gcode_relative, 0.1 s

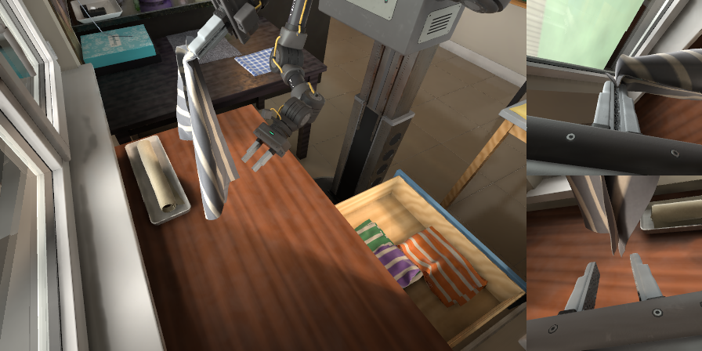R 512 53 956, 88 15 -46, 17 -98 0, 39. L 624 95 1356, 87 14 -47, -43 -25 -87, 3. Camera 783 602 1606, -32 -57 -76, -86 51 -1

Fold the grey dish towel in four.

T1 G91 G1 X-0.4 Y-2.4 Z0.2 A0.0 B0.0 C0.4 S39.4
T2 G91 G1 X0.3 Y1.4 Z-0.3 A0.0 B-0.1 C2.2 S0.2
